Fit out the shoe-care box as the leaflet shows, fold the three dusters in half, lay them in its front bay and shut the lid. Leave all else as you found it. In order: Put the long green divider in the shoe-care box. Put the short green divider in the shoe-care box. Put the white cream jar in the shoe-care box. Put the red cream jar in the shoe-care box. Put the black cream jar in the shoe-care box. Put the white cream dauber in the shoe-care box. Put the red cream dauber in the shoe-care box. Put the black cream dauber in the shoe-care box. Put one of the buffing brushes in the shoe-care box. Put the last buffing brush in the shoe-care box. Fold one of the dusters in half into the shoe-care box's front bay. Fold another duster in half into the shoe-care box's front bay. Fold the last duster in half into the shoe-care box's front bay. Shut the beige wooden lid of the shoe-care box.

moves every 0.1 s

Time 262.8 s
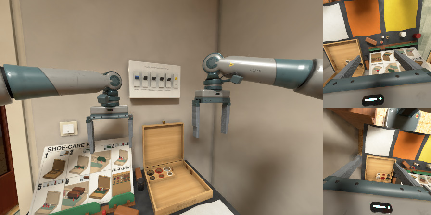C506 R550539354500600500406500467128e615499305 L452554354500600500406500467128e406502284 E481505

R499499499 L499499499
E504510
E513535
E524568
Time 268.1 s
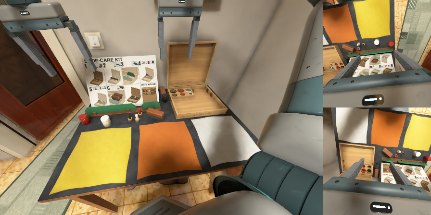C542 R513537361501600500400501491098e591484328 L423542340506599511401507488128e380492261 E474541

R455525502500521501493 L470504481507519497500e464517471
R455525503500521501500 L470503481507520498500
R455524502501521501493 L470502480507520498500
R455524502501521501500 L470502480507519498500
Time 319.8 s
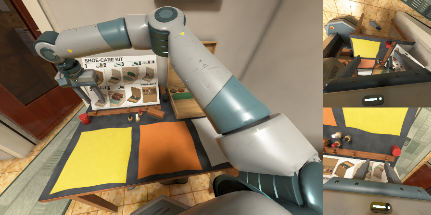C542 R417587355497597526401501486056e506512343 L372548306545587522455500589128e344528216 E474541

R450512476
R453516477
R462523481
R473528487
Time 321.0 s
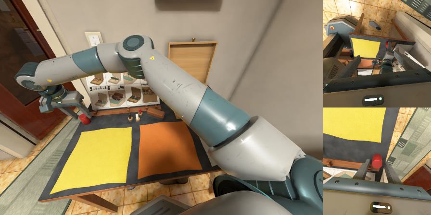C542 R399606347496597526401500486056e485527334 L372548306545587522455500589128e344528216 E474541

R501506499
hold
hold
R502499500500500500469
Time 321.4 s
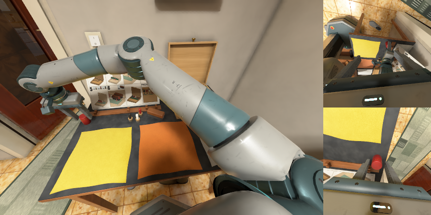C542 R399608346496597526401500485056e485528335 L372548306545587522455500589128e344528216 E474541

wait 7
R502498499
hold
hold
hold
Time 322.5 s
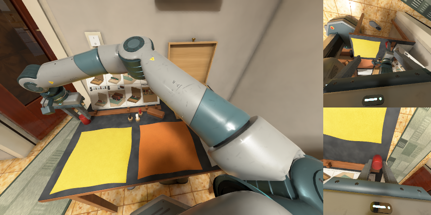C542 R399608346497597526401500485039e486527335 L372548306545587522455500589128e344528216 E474541

R502493500
R502485500
R503471500e502485496
R504460501e503479494
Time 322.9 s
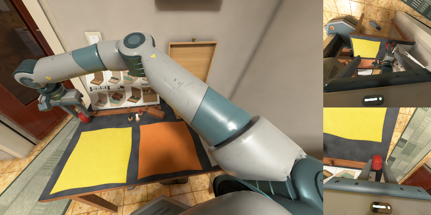C542 R399602347496597526401500485039e486525334 L372548306545587522455500589128e344528216 E474541

R511452504
R519451508
R529458513
R537467516
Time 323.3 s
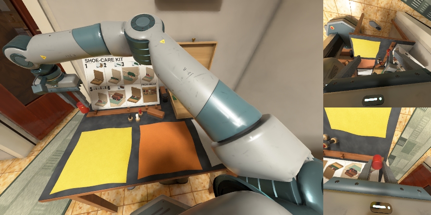C542 R405587350496596526401500485039e492516335 L372548306545587522455500589128e344528216 E474541

R545480519
R551490521
R554495522
R555498523e550494523
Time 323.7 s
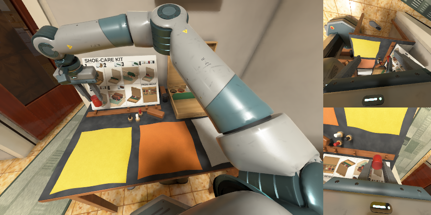C542 R422584357496596526401500485039e507511343 L372548306545587522455500589128e344528216 E474541

R555498523e550495520
R555498523e550496518
R554498523e550499516
R554498523e550500515
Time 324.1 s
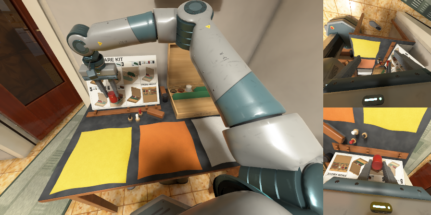C542 R439583365496596526401500485039e525509350 L372548306545587522455500589128e344528215 E474541

R554499522e551502513
R555499522e551502511
R555499522e551504509
R555499523e551505507
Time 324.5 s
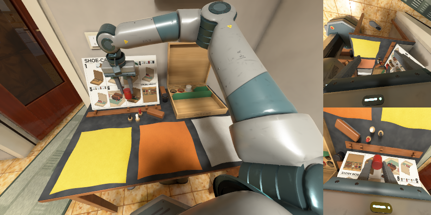C542 R457583373496596526401500485039e543509354 L372548306545587522455500589128e343528215 E474541

R555498523500500500500e551506505
R554498523e550506503
R554498523e549507501
R555499522e548509500
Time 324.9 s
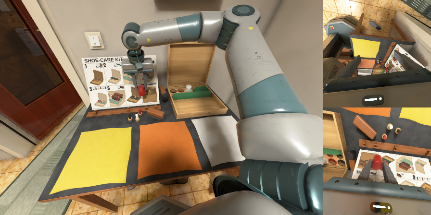C542 R475583381496596526401499485039e561511355 L372548306545587522455500589128e343528215 E474541

R555499523e548510498
R555499523e547509496
R554499523
R554499522
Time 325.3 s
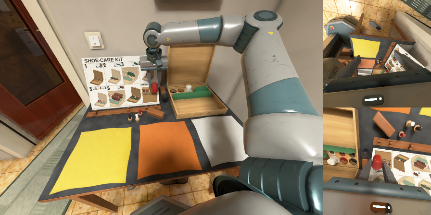C542 R493583389496596526401499485039e577514354 L372548306545587522455500589128e343528215 E474541

R554499522
R555499523
R555498523
R555498523e537512489
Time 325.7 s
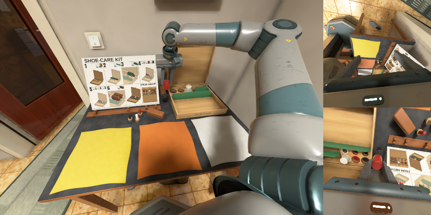C542 R511583397496597526401499485039e592519351 L371548306545587522455500589128e343528215 E474541

R554498522e535511488
R553499523e532511488
R549501527e525512491
R543505532e517512495
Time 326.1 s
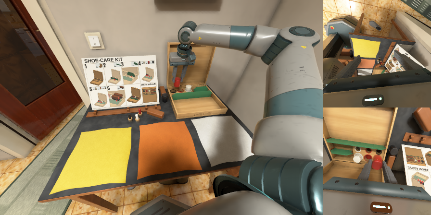C542 R528583406496597526401499485039e604523347 L371548306545587522455500589128e343528215 E474541

R535511537
R526518538
R517528530
R510535518
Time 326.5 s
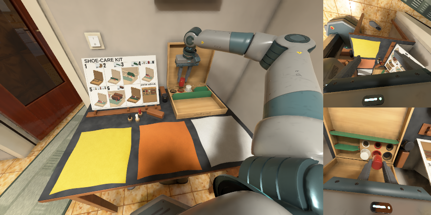C542 R536591417496597525401500485039e606527347 L371548306545587522455500589128e343528215 E474541

R504533508
R502525502
R500514500
hold
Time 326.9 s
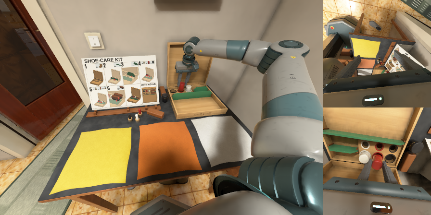C542 R536599419496597526401500485039e606532348 L371548306545587522455500589128e343528215 E474541

R500501499
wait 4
R499499499
hold
hold
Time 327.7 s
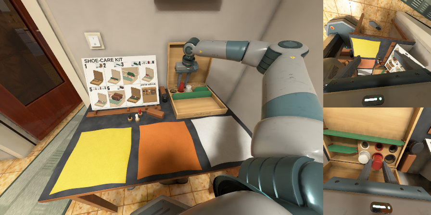C542 R536599419496597526401500485039e606532348 L371548306545587522455500589128e343528215 E474541

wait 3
R500500499
hold
R500501499
R501502499
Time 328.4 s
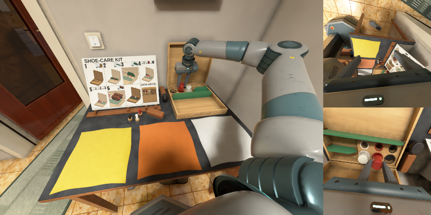C542 R536600419496597526401500485039e606532348 L371548306545587522455500589128e343528215 E474541

R501503499
R501504499
R500505499
R500505499
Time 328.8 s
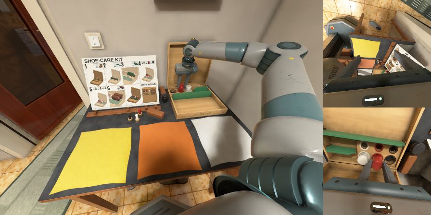C542 R536602418496596526401500485039e606533348 L371548306545587522455500589128e343528215 E474541

R500504499
hold
hold
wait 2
R501500499
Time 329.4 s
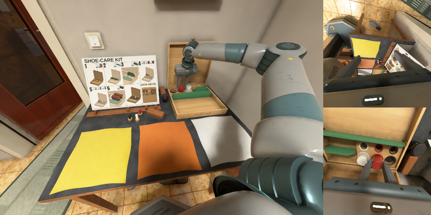C542 R536603418496597526401500485039e606533348 L371548306545587522455500589128e343528215 E474541

R501501499
R501503500
R500504500
R500506500
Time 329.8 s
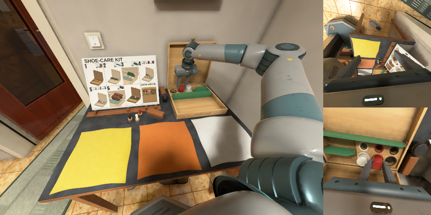C542 R536604419496597526401500485039e606534349 L371548306545587522455500589128e343528215 E474541

R500506499
hold
R501502499e497498501
R501501499
